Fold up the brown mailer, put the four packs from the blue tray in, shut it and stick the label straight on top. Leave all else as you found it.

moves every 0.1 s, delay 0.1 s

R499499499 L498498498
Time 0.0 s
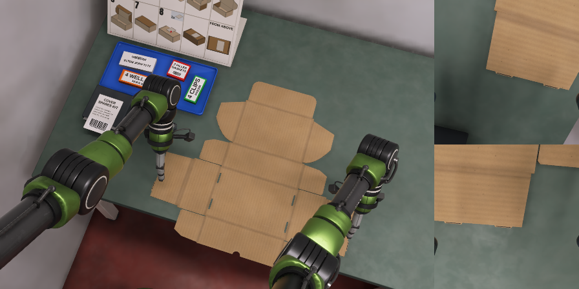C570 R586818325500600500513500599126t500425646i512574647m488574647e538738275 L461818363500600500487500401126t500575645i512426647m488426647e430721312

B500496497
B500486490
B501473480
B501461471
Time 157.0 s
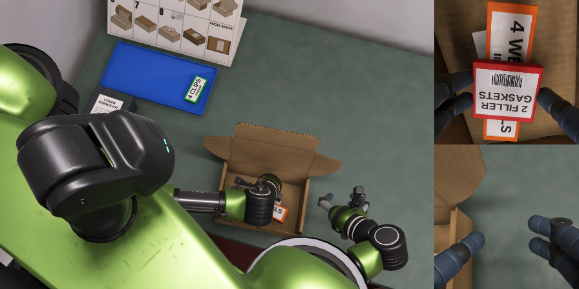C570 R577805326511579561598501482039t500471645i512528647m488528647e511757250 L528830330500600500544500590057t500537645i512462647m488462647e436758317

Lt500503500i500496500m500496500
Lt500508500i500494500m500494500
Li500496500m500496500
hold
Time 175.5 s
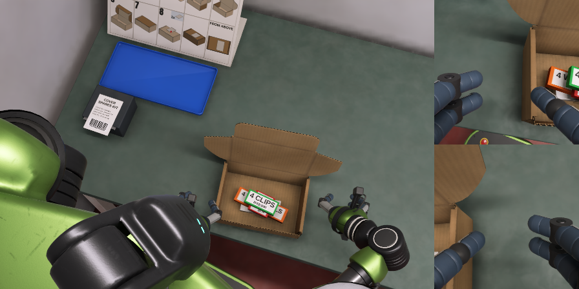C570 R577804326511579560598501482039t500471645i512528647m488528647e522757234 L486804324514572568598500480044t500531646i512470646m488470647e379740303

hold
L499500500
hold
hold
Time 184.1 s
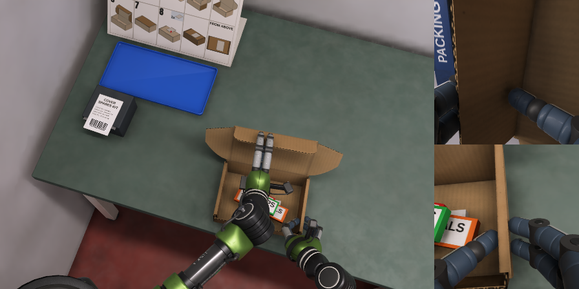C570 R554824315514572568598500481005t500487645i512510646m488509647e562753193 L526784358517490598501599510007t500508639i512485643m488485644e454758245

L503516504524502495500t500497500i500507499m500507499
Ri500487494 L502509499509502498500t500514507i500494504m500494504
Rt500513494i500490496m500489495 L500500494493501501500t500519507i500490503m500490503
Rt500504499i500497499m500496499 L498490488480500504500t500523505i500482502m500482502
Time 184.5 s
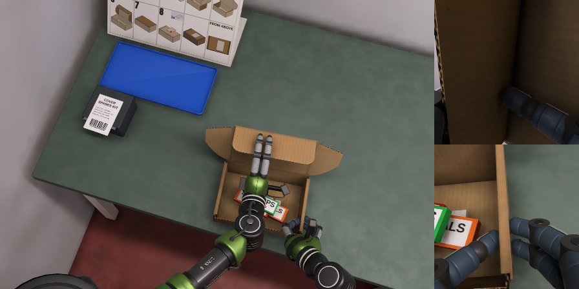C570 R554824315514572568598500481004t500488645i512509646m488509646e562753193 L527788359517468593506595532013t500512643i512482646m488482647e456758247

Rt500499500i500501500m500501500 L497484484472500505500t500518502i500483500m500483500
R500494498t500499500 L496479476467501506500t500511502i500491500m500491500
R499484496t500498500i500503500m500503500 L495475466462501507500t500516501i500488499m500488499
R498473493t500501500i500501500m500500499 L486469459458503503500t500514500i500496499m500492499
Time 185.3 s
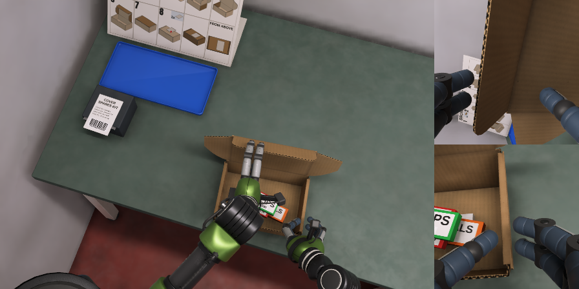C570 R555813313512571569599499483020t500480645i512517646m488518647e559751188 L516775341524543587508588454058t500538646i512464647m488462647e447757236

R536465536514470489500t500492500i500510500m500510500 L444529491471499470500t500495499i500504499
R538468542517465489500t500495500 L444536512476498468500t500498500i500502500
R539472542520463491500t500494500i500507500m500507500 L447535531480500464500t500494499i500504499m500504499
R538475541522461494500t500495500i500506500m500506500 L454531544484502461500t500499500i500501500m500502500
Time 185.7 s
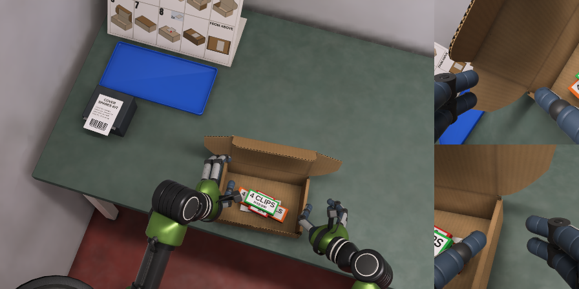C570 R565801324494559581598488516040t500471645i512528646m488528647e554756206 L499784338543558570535561428051t500534645i512467646m488465647e452757230

R533479539520461499500t500496500m500504500 L464525552486505459500t500501500
R526483537517463501500 L472520552489507461500i500499501
R516487526511473502500 L482511538493505471500
L490504520
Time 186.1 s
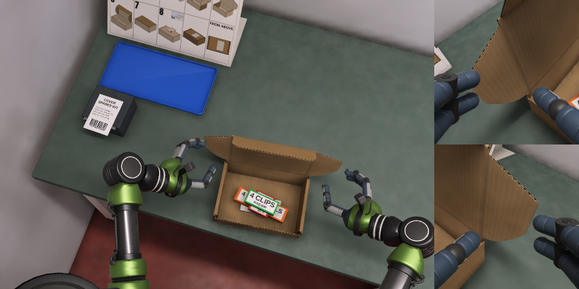C570 R575794337459540582583478552049t500466645i512533646m488533647e567758231 L488793354570542558550529418050t500534645i512467646m488467647e452758253

hold
hold
R500498497 L499499497500500500500
L500500499
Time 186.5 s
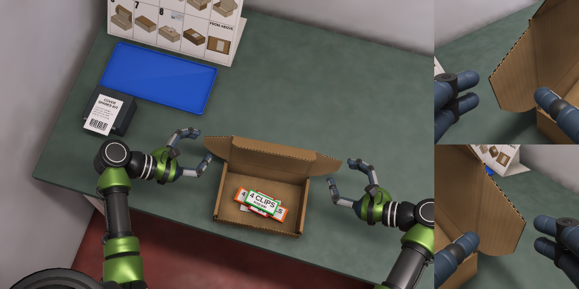C570 R576793339452537579578477558049t500466645i512533646m488533647e569757234 L486793357574537556552523417050t500534645i512467647m488467647e452757256

hold
hold
hold
R494504509t500504500i500496500m500496500 L508503505500500501500t500496500i500504500m500504500
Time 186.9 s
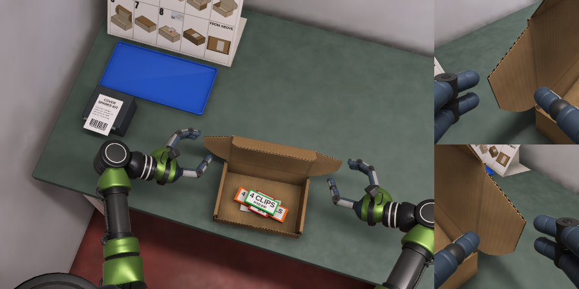C570 R576793340452538579578477558049t500466645i512533646m488533647e569757234 L486793357574537556551523417050t500534645i512467647m488467647e452757256

R490507517t500509500i500491500m500491500 L516506511500501501500t500491500i500509500m500509500
R488509521t500512500i500489500m500488500 L519508514t500489500i500512500m500512500
R490508519t500511500i500489500m500488500 L517508513t500488500i500512500m500511500
R493505512t500505499i500497500m500496499 L511505508t500495499i500504499m500504499
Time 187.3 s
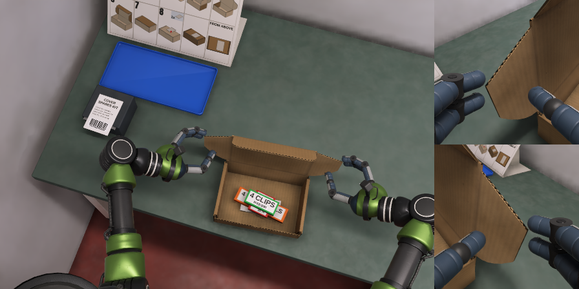C570 R573795345452538579578477558031t500476645i512524646m488524647e570757238 L491795361574538556551523417032t500525645i512476647m488476647e452757260

Rt500502500i500498500m500498500 Lt500498500i500503500m500503500
Rt500504499i500498499m500497499 Lt500496499i500504499m500504499
Rt500510497i500492498m500492498 Lt500490497i500509498m500509498
Rt500504500i500496500m500496500 Lt500497501i500505500m500504500
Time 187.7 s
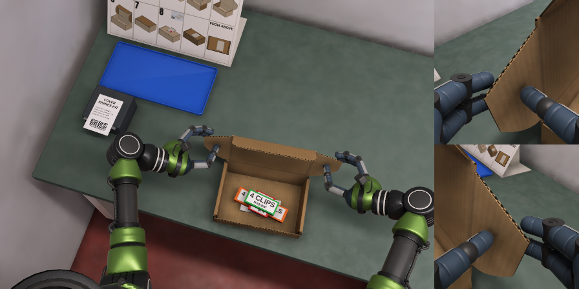C570 R572796347452538579578477558021t500481645i512520646m488519646e571757239 L493796362574538555551523417021t500519644i512482646m488482646e452756261

Rt500502501m500497501 Lt500499502i500503501m500503501
Rt500500502i500498501m500498501 L500500500t500500502i500502501m500502501
Rt500503501i500497501m500497501 Lt500496501i500504501m500504501
Rt500499500i500496500m500496500 Lt500495500i500505500m500505500
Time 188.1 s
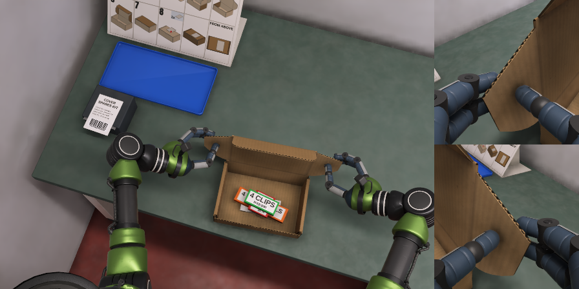C570 R572796347452538579578477558012t500486645i512515646m488514646e571757239 L493796362574538555551523417011t500515646i512487647m488487647e452756261

Ri500496500m500495500 Lt500495500i500505500m500505500
Ri500495500m500495500 Lt500499500i500501500m500503500
Rm500495500 Lt500491496i500507497m500506497
Ri500495500m500495500 Lt500484492i500513494m500512494
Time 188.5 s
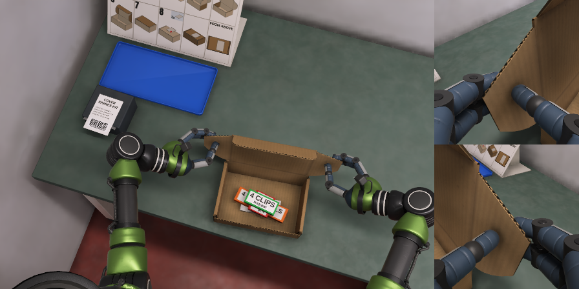C570 R572796347452538579578477558009t500484645i512511646m488510647e571757239 L493796362574538555550523417007t500513646i512489647m488489647e452756261

Ri500495500m500495499 Lt500478488i500517492m500516492
Ri500495500m500500499
Rt500504498i500497498m500496498 Lt500482491
Rt500512495i500493496m500491496
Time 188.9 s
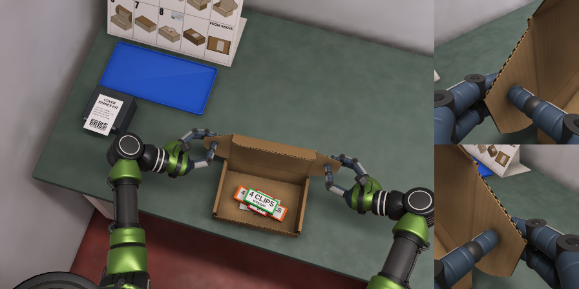C570 R572796347452538579578477558006t500483645i512507647m488507647e571757239 L493796362574538555550523417001t500509644i512491646m488491646e452756261

Rt500519491i500488493m500485493
Rt500519491i500487493m500485493
hold
Rt500516493i500487494
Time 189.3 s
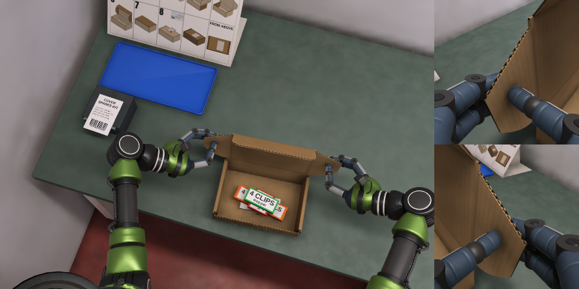C570 R572796347452538579578478558001t500487643i512506645m488505646e571757239 L493796362574538555550523417000t500509644i512491646m488492646e452756261

hold
hold
R500501497499503502500 L499501499499499499500
R498502494498504504500 L498502499497499498500
R497503491497505507500 L498503495494498496500
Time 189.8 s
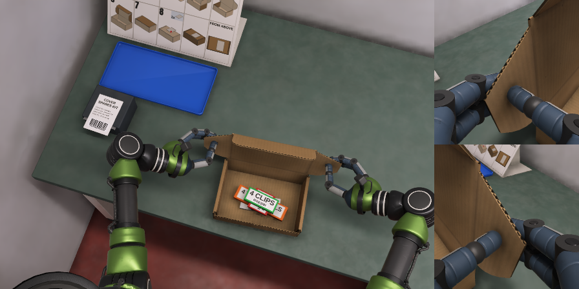C570 R572796347452538580580480557000t500487643i512505645m488504646e570757238 L493796362575538555551521416000t500509644i512492646m488492646e452756262

R495503488495506509500 L499503491491495494500
R492502486495510511500 L500503485490491492500
R489502483495513512500 L503502481491487491500
R484501480496514512500m500485492 L506502476491486491500
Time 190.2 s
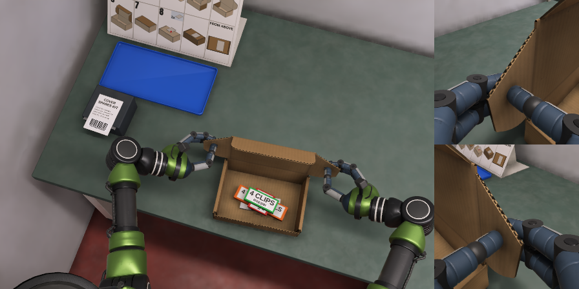C570 R570797343456537582586491550000t500489643i512504645m488505646e567758232 L493797359573537557558509419000t500508643i512493645m488491646e452757257

R478501479496513512500 L510501472491487491500t500485493m500516492
R473502480496513512500 L516502469491487490500
R469503481496513513500 L520503469491486489500
R468505483496516514500 L522506471490484489500
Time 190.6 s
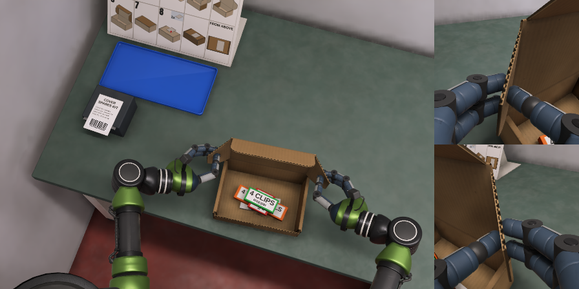C570 R563797337464535586593505536000t500489643i512503644m488504645e560758221 L497797350567536565570495429000t500507643i512494645m488492644e454758243

R469507484495518515500 L522508473489482489500t500486493m500513495
R474509484494518513500t500516493i500491496m500487495 L517510475489482491500
R480511481496516509500 L512512475493483493500
R484515478505514503500 L505516474504486495500t500483491i500511495m500512495
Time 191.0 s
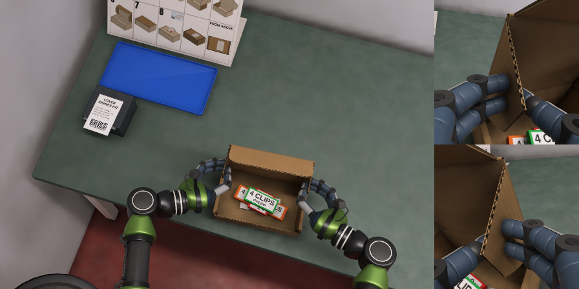C570 R556799332478536591597520516000t500487645i512504644m488505646e556756208 L502799343557536574582481446000t500510645i512494644m488493645e454757229

R487520475515513496500 L501521473515487498500
R490526474520513491500 L497526473522487500500
R493530475522514487500t500517491m500485492 L496530475525486502500
R495533478521516487500 L495533479525484503500
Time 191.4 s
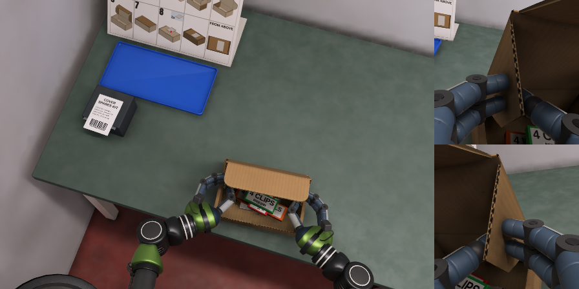C570 R553805325495518598599511503000t500488644i512504644m488505646e556754198 L501805336545518588589489457000t500509644i512494644m488493645e451755220

R496534482519517487500 L495534483523483503500
R498527487512513490500 L496527488515486503500
R500517493505508494500
L499507497502497502500i500511496m500513493
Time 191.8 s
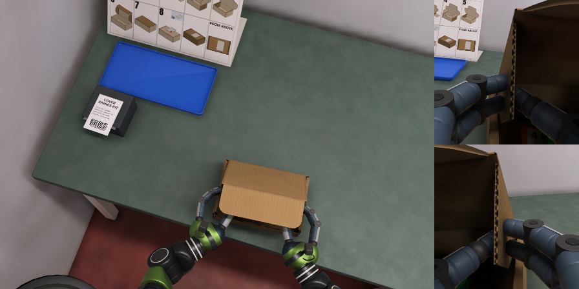C570 R553813321511500599599501489000t500489644i512504644m488504646e562755200 L500813332529500596596499471000t500508644i512494644m488493645e447755223

hold
R499502499
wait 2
Lt500492497i500506499m500507497
Rt500515492i500491497m500485491 Lt500501500i500501500m500501500
Lt500502500i500499500m500498500
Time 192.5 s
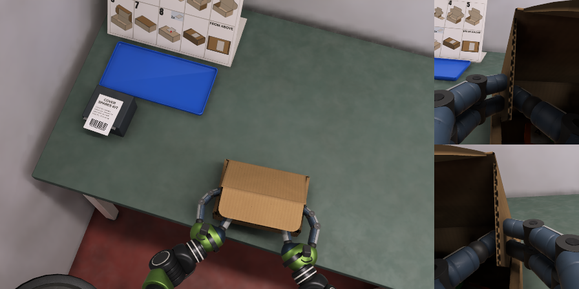C570 R553814320512500599599500488000t500489643i512504644m488504646e562755200 L499814331529500596596500471000t500509644i512493645m488492646e447755223

Lt500503500i500498500m500497500
Lt500503500i500496500m500496500
Lt500508500i500491500m500491500
Lt500508501i500489501m500491500
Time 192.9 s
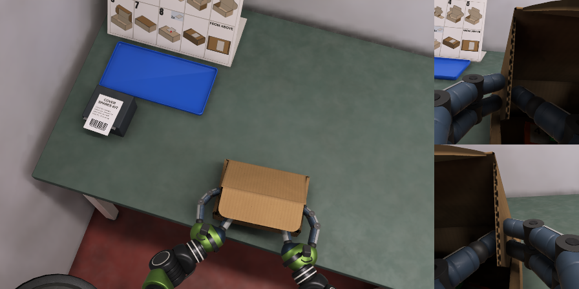C570 R553814321512500599599500488000t500490643i512504644m488504646e562755200 L500814331529500596596500471008t500513644i512488645m488488646e447755223

L500500500t500507501i500492502
Lm500496501
hold
L499499495498500501500t500502500i500499500m500498500
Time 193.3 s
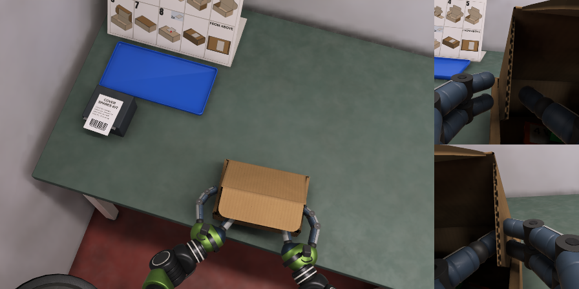C570 R553814321512500599599500488000t500490643i512504644m488504646e562755200 L500814331529500596596500471023t500520645i512480646m488480647e447755223

L496497486493501502500i500499500m500499500
L493495476490502503500t500501500i500499500
L489491471489502503500i500500501
L486487467492504508500t500502500i500498500m500498500
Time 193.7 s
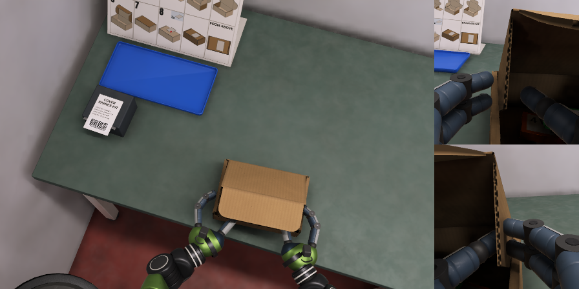C570 R553814321512500599599500488000t500490643i512504644m488504646e562755200 L498813325531510595595500469025t500521645i512479647m488479646e445753214

Ri500492497m500483491 L483480463495509517500
L482474459498513527500t500503500i500497499m500497500
L487464459505517535500t500504500i500496500m500497500
R499501499 L498453462513522540500m500497500
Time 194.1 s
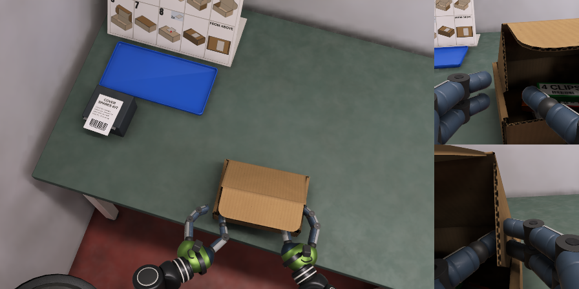C570 R553814321512500599599500488000t500490643i512504644m488504646e562755200 L493805312538521590588522457031t500525645i512477646m488477647e449745196

L519449477515531535500t500504500i500496500m500496500
L541453494512540527500i500497500
L558461509505543527500t500505500i500495500m500495500
L567468517501541532500t500503500i500497500m500497500
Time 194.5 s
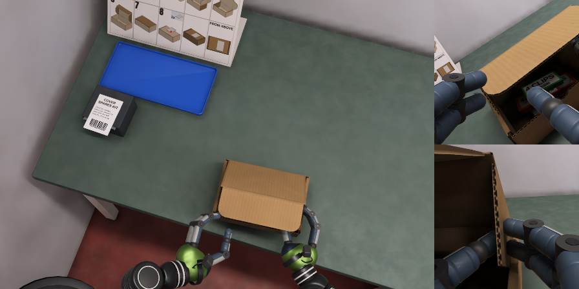C570 R553814320512500599599500488000t500490643i512504644m488505646e562755200 L504790307563528573552555435039t500529645i512473646m488473647e445744196

L567475521502530540500t500505500i500494500m500494500
L563480523506517545500t500504500
L558484524512505549500t500506500i500494500m500494500
L554487524517496552500
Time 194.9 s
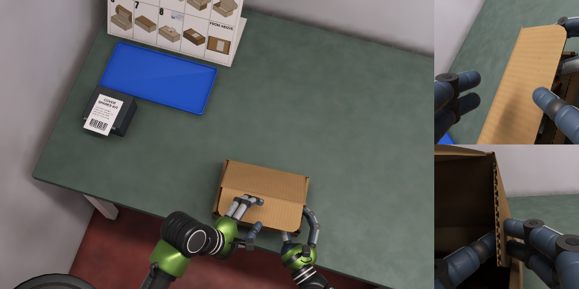C570 R553814320512500599599500488000t500490643i512504644m488504646e562755200 L525784314559556558502571429050t500534645i512467646m488467647e440755226

L544489521518492546500
L528491513513492530500
hold
Ri500493498m500483490
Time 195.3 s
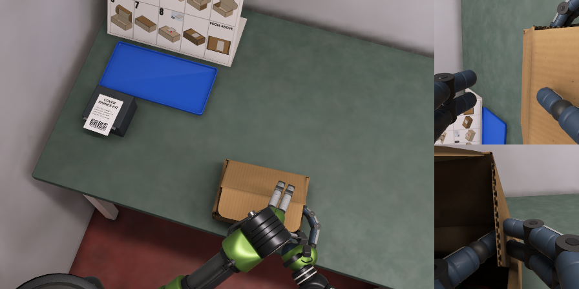C570 R553814320512500599599500488000t500489643i512504644m488504646e562755200 L536781320529564571476577440055t500537645i512464646m488465647e455758245

hold
hold
hold
hold
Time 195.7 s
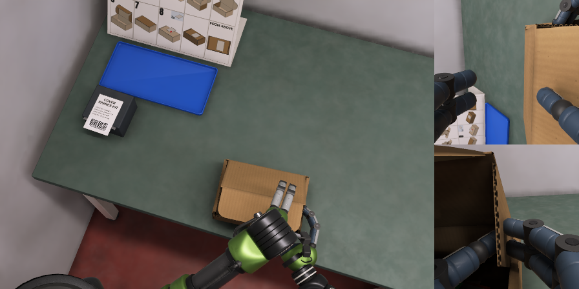C570 R553814320512500599599500488000t500490643i512504645m488504646e562755200 L535781320529564571476576440055t500537645i512464646m488465647e455758245

hold
L500500500
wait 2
L499510501
L498519501
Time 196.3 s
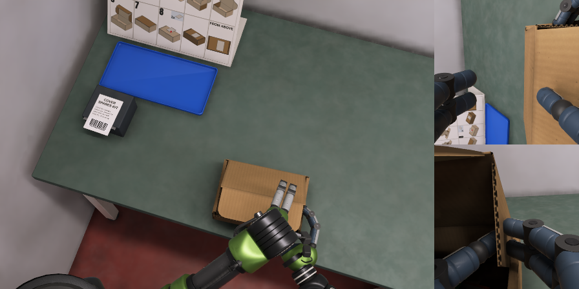C570 R553814320512500599599500488000t500490643i512504645m488504646e562755200 L535781320529564571476576440055t500537645i512464646m488465647e455758245

L498523499
Rt500511495i500495499m500486493 L498520498
Rt500504499i500498500m500495498 L498513497
Rt500499500i500501500m500501500
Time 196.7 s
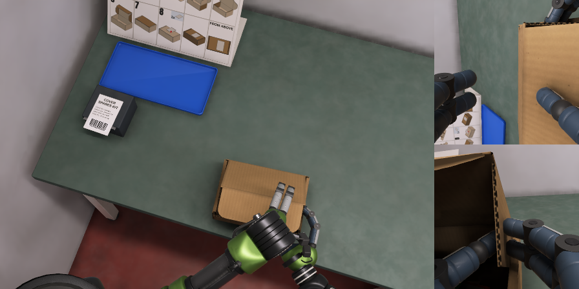C570 R553814320512500599599500488000t500489643i512504645m488505646e562755200 L535788320529564571476576440054t500536645i512464646m488465647e453758244

Rt500498500i500502500m500502500
Rt500497500i500503500m500503500 Lt500503501
Rt500496500i500504500m500504500 Lt500504501
Rt500491501i500512501m500513500
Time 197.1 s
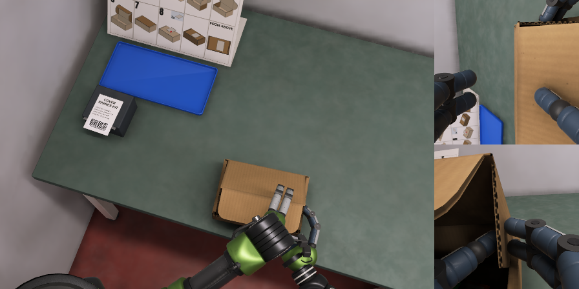C570 R553814320512500599599500488004t500487644i512507645m488508646e562755200 L535789319529564571476576440054t500535645i512464646m488465647e453758244

Rt500493501 Lt500504501
Rt500496501i500509501
Rt500499501
R499499498t500499501i500503500m500502500 Lt500503500
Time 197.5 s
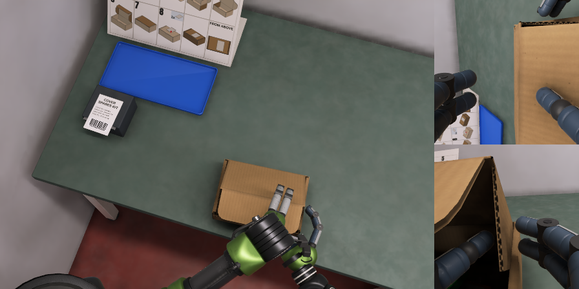C570 R553814320512500599599500488022t500479645i512518646m488519646e562755200 L535789319529565571476576440055t500537646i512464646m488465647e453758244

R497498490496500500500 Lt500503500
R495496481491499501500i500501500
R496493472489499501500
R497490466489498499500t500499500i500501500m500501500
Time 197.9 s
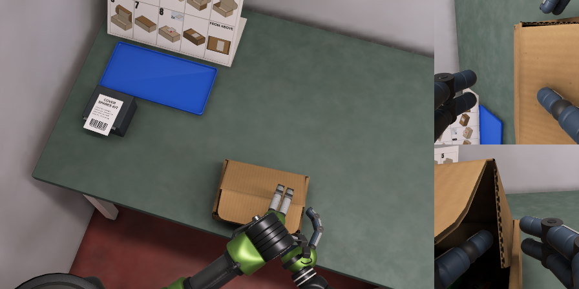C570 R552814317512506599599500488024t500479645i512520646m488520646e562753193 L535789319529565571476576440056t500537646i512464646m488465647e453758244

R496487456491494487500
R494485453494489476500t500495500i500505500m500504500
R494491476505484476500t500488500i500513500m500512500
R497498508517480484500t500497500i500503500m500503500 Lt500502500
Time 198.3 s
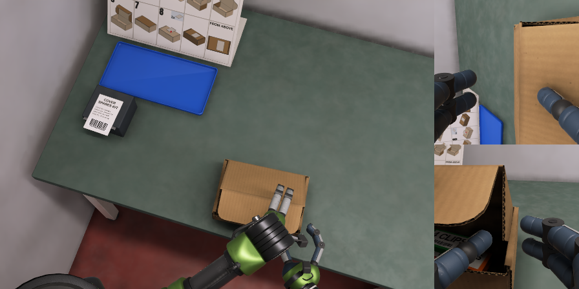C570 R551810303506514599599484497030t500476646i512523646m488523646e557746179 L535789319529565571476576440056t500538646i512464646m488465647e453758244

R501503533526477492500t500492500i500508500m500509500
R506501540531474496500t500497500i500503500m500504500
R509495526534468494500t500488500i500512500m500512500
R512488508535463490500t500482500i500518500m500518500 Lt500501500
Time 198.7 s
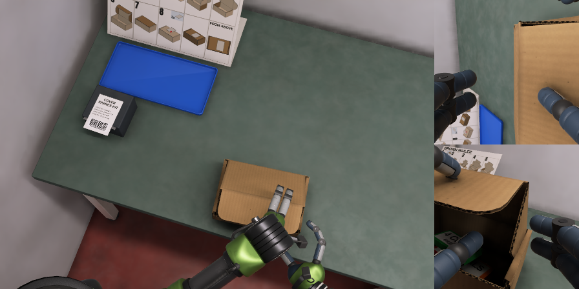C570 R550810311480487597595471515047t500467646i512531646m488532646e553755204 L535789319529565571476576440057t500538646i512464646m488465647e453758244

R518484493530459480500t500476500i500524500m500524500
R525482489525458469500t500479500i500522500m500521500
R534484499519464457500 Lt500499500
R540486514517473449500
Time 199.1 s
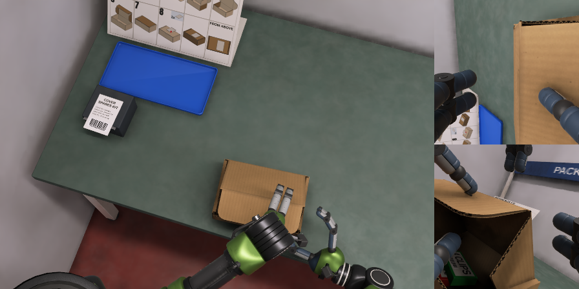C570 R554805310436470570571442540097t500442646i512556647m488556647e563758225 L535789319529565571476576440057t500539645i512464646m488465647e453758244

R542486535522481446500
R538485551529485448500 Lt500499500
R524486566538484455500m500501500
R506491573545480464500
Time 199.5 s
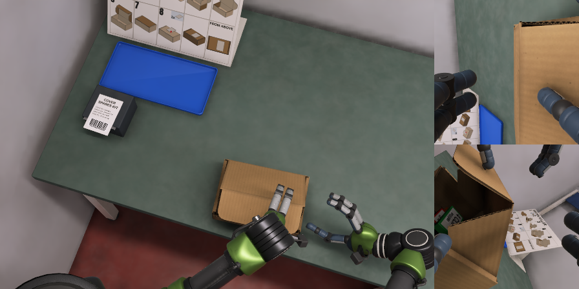C570 R567802321413500549516405529103t500439646i512560647m488559647e570757235 L535789319529565571476576440056t500537645i512464646m488465647e453758244

R484503573547475473500
R467516566544471480500
R453531548536470484500
R448541529528472486500
